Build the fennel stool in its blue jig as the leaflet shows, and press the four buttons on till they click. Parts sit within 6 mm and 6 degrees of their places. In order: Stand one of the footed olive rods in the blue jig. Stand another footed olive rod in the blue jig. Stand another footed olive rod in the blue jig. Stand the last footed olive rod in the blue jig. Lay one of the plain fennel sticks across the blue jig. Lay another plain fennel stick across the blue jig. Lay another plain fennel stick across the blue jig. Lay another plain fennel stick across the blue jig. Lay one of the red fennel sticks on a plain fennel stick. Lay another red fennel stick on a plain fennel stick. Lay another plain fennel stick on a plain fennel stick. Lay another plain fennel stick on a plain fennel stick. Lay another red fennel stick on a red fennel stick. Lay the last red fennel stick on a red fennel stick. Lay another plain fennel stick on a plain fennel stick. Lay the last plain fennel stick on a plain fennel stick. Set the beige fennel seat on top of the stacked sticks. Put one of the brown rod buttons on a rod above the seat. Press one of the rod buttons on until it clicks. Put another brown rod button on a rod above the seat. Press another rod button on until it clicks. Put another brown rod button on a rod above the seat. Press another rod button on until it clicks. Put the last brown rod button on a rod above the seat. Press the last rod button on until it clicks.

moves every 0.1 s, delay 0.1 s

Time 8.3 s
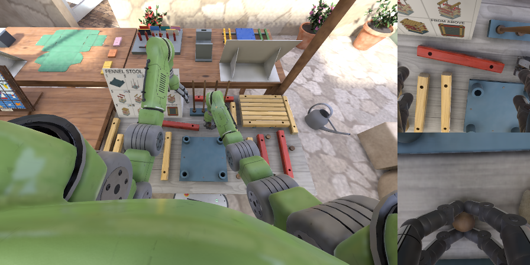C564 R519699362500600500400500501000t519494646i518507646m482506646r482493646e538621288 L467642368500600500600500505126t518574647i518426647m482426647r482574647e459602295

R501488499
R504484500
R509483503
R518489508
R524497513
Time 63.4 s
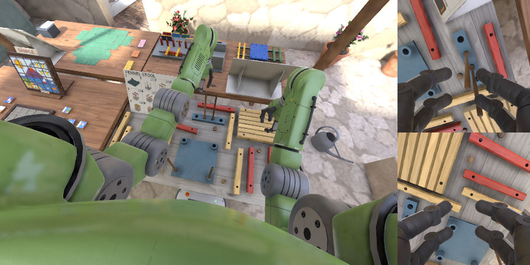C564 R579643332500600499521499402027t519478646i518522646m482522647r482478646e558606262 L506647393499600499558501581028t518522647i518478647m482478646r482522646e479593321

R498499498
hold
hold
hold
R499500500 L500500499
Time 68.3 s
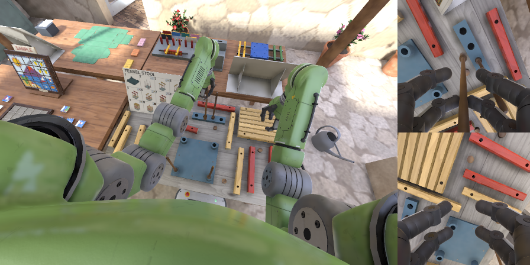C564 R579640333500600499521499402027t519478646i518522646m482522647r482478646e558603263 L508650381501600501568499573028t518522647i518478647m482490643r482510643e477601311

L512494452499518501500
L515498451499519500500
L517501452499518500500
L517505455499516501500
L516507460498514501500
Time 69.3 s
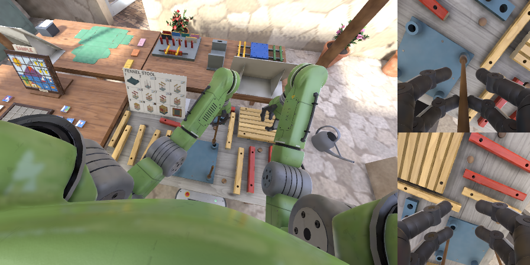C564 R579640333500600499521499402027t519478646i518522646m482522647r482478646e558603264 L522651341500600500595500533028t518522647i518478647m482490643r482510643e475608283

L501502494
hold
hold
hold
L499500500
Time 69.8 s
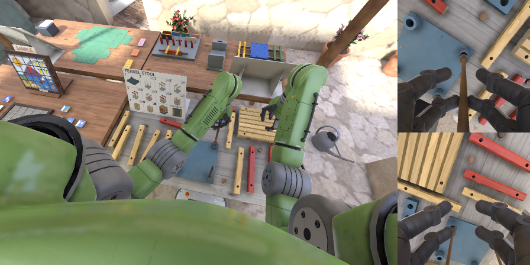C564 R579640333500600499521499402027t519478646i518522646m482522647r482478646e558603264 L523653339500600499595500532028t518522647i518478647m482490643r482510643e475609282

hold
L498501500
L498501500
L498501500
L499501500
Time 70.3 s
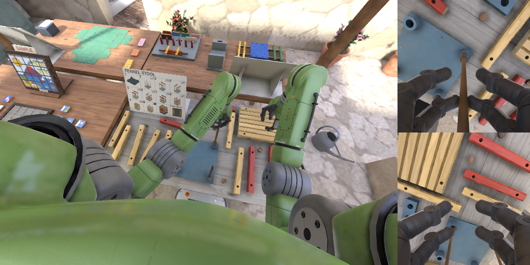C564 R579640333500600499521499402027t519478646i518522646m482522647r482478646e558603264 L523653339500600499595500532028t518522647i518478647m482490643r482510643e475609282

L499501500
L499502500
L499503499
L499503499
hold
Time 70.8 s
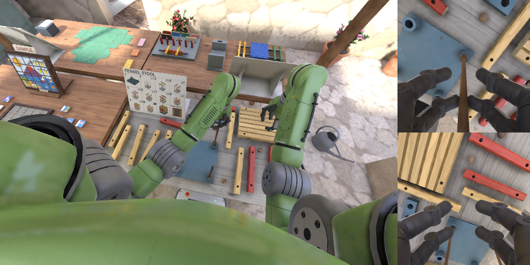C564 R579640333500600499521499402027t519478646i518522646m482522647r482478646e558603264 L523655340500600499595500532028t518522647i518478647m482490643r482510643e475610282

hold
hold
L500505498
L501511497
L501514497
L500513498
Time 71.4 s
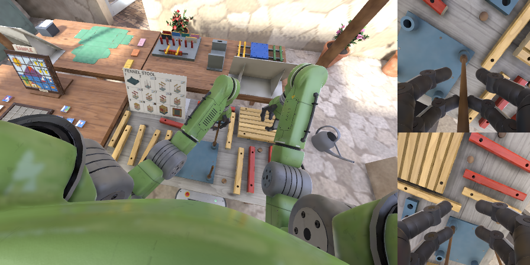C564 R579640333500600499521499402027t519478646i518522646m482522647r482478646e558603264 L523657339500600499595500532028t518522647i518478647m482490643r482510643e475611282

L499511498
L499507499
L499503499
hold
L499500499
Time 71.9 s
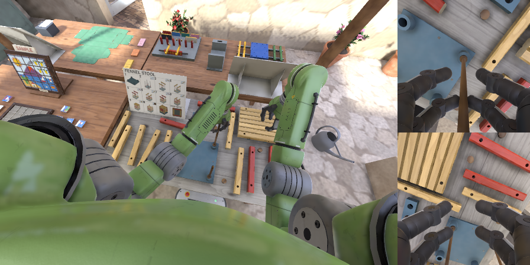C564 R579640333500600499521499402027t519478646i518522646m482522647r482478646e558603264 L523662339500600499595500532028t518522647i518478647m482490643r482510643e474614281

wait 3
Lm500492498r500508498
hold
Lm500492498r500508498
Lm500488501r500512501
Lm500491504r500509504
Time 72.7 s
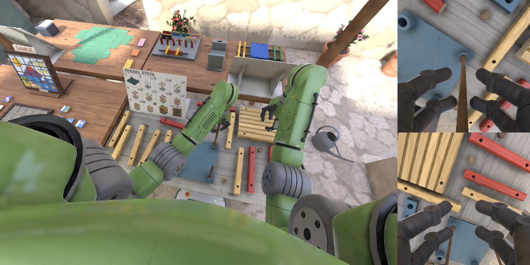C564 R579640333500600499521499402027t519478646i518522646m482522647r482478646e558603264 L523663339500600499595500532028t518522647i518478647m482483641r482517641e474614281

Lm500496504r500504504
Lm500499503r500501503
Lm500501502r500500502
hold
Lr500500501
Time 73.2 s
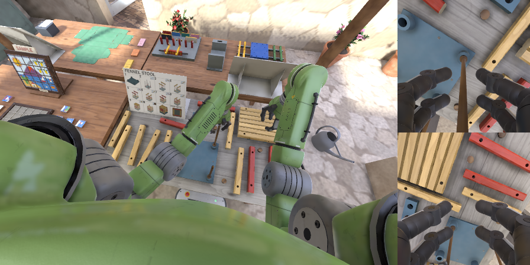C564 R579640333500600499521499402027t519478646i518522646m482522647r482478646e558603264 L523663339500600499595500532028t518522647i518478647m482475646r482525646e474614281

hold
hold
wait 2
R488501509 L499485499t500506500i500494500m500496500r500503500
R476503521500501500500 L499470499t500507500i500493500m500495500r500504500
R466504530500507500500e494502525 L499459500
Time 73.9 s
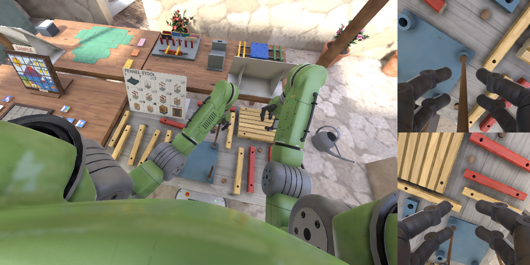C564 R578640335500600499521499402027t519478646i518522646m482522647r482478646e558604265 L523661339500600499595500532030t518523647i518477647m482475646r482525647e474613282

R461505536501513500500e491497528 L497459500e502483503
R459505539501519500500e489495531 L486471504500498500500e497486502
R459505540501523500500e488496534 L473488508500496500500e489492499
R459501541502526500500e487494535 L459498512500491500500
R459500540502528500500 L450503514500486500500
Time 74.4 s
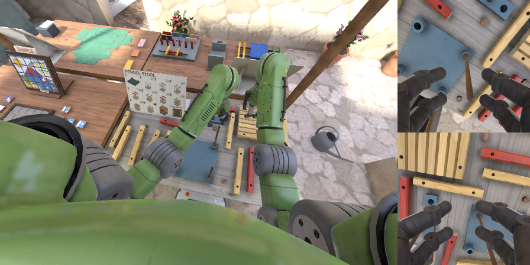C564 R559645353500600498495498400027t519478646i518522646m482522647r482478646e553603280 L518646341501600500594499535042t518529647i518471647m482471646r482529647e472606282

R460497540502529501500 L446502514500483501500
R460496540502528501500 L445501513500482501500
R461497540502526500500 L446501511500480501500
R462499538502523500500 L446500509500479501500
R469501531502518501500 L445498508500479501500
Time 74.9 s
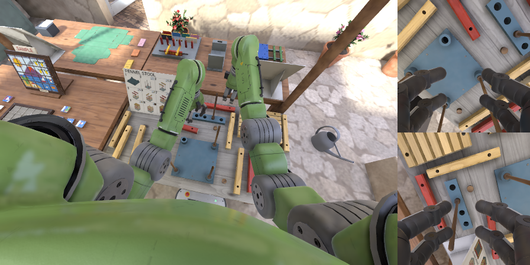C564 R541644373500600499453499412027t519478646i518522646m482522647r482478646e545598300 L494647347501600500581499558042t518529647i518471647m482471646r482529647e463607279

R478503521502512501500 L445497507500479501500
R489502510e496495508 L445496505500479501500e488503503
L446495504500480501500
L446495504500481501500
L446495505500483501500
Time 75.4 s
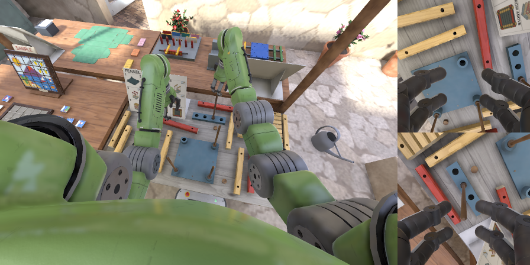C564 R529644385500600500434500425027t519478646i518522646m482522647r482478646e540592309 L462645352501600500551499586042t518529647i518471647m482471646r482529647e456608278

L446496504500486501500
L447496503500490501500
L457496502500495501500
L470497500
L485498498
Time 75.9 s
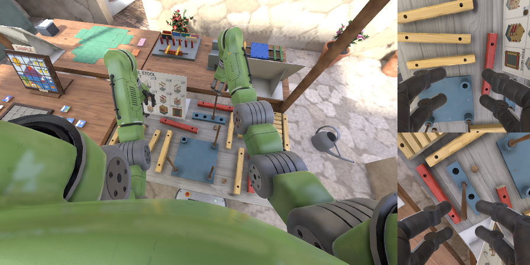C564 R529644385500600501434500425027t519478646i518522646m482522647r482478646e540593309 L435643354501600500531500595042t518529647i518471647m482471646r482529647e449605282

L496498498
hold
hold
L501499499
hold
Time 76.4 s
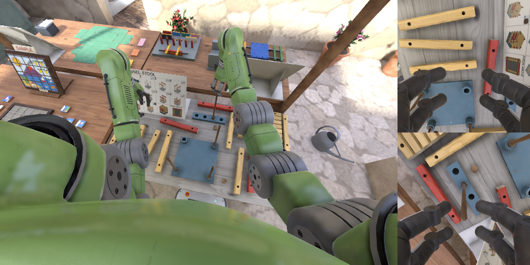C564 R529644385499600501434500425027t519478646i518522646m482522647r482478646e540593309 L431643354500600500531500595042t518529647i518471647m482471646r482529647e448605283

L501499499
R501499497 L502499499
hold
hold
hold
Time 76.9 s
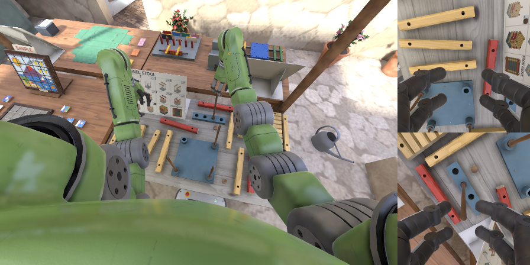C564 R529644385500600501434500425027t519478646i518522646m482522647r482478646e540593308 L431643354500600500531500595042t518529647i518471647m482471646r482529647e448605283

hold
R501512499
R502527499
R502539498
R502542499500501500500
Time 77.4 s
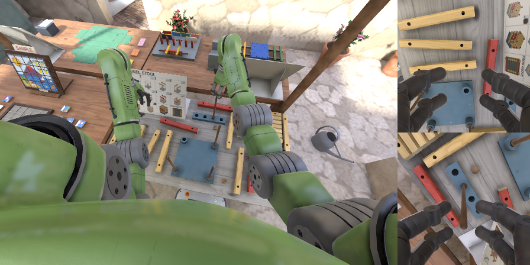C564 R529652385500600500434500425027t519478646i518522646m482522647r482478646e541595308 L431643355500600500531500595042t518529647i518471647m482471646r482529647e448605283

R501536499
R501524499
R501511498
hold
hold
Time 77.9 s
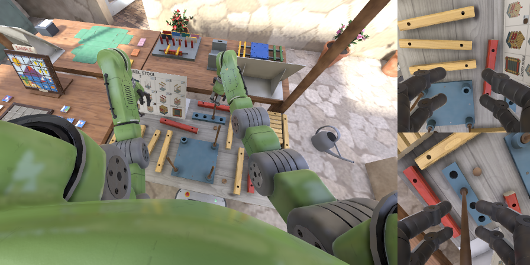C564 R529665385500600500433500425027t519478646i518522646m482522647r482478646e541600308 L431643354500600500531500595042t518529647i518471647m482471646r482529647e448605283

R501499498
hold
hold
Rm500487498r500512499
Rm500483494r500517494
Rm500483493r500517493
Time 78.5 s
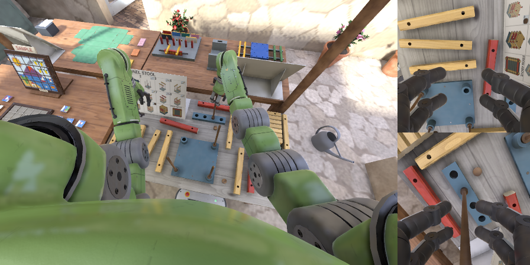C564 R529665385500600500433500425027t519478646i518522646m482520647r482480646e541600308 L431643354500600500531500595042t518529647i518471647m482471646r482529647e448605283

Rm500483492r500517492
Rm500484492r500516492
Rm500484492r500516492
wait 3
R500497498
R500495498
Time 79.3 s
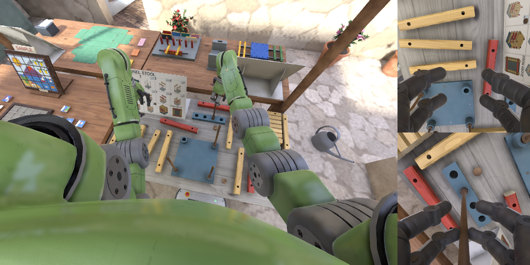C564 R529665385500600500433500425027t519478646i518522646m482510643r482489643e541600308 L431643354500600500531500595042t518529647i518471647m482471646r482529647e448605283

R501492498
R501490498
R500487497
R498485495
R493484492
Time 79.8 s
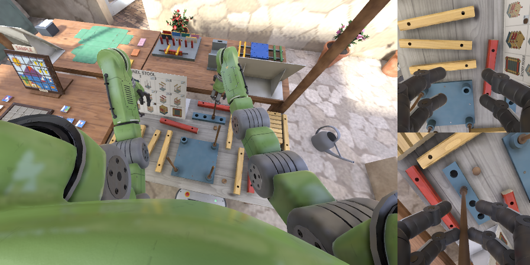C564 R529661384500600500433500425027t519478646i518522646m482510643r482489643e541600308 L431643354500600500531500595042t518529647i518471647m482471646r482529647e448605283

R488484488
R482485482
R476487478
R470490473
R465492468499499499500
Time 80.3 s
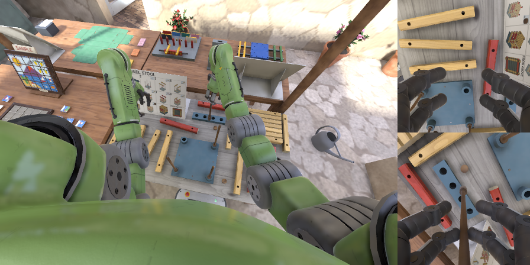C564 R520653377500600501433500425027t519478646i518522646m482510643r482489643e537602302 L431643354500600500531500595042t518529647i518471647m482471646r482529647e448605283

R462494464
R460495463
R459496462
R459497462
R462500464
